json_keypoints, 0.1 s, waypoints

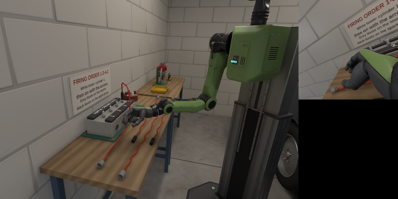R 584 -171 130, 74 54 -39, 64 -74 19, 29, tips 16 25 124, 23 69 126, 6 68 126, -10 40 66. Base. Camera 843 577 516, -41 -86 -32, -91 42 3
{"arm": {"points": [495.0, -236.1, 177.6, 568.7, -153.2, 125.8, 599.9, -189.5, 134.9], "thumb": [15.5, 24.8, 124.5], "index": [23.1, 68.8, 125.8], "middle": [6.0, 68.3, 125.9], "ring": [-10.1, 40.2, 66.2]}, "base": [0.0, 0.0, 0.000]}

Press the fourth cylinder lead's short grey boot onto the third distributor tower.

{"arm": {"points": [554.0, -207.2, 166.3, 614.3, -129.9, 92.9, 648.8, -164.1, 101.7], "thumb": [15.5, 24.2, 124.5], "middle": [5.6, 68.6, 125.9], "ring": [-10.1, 40.3, 65.7]}}
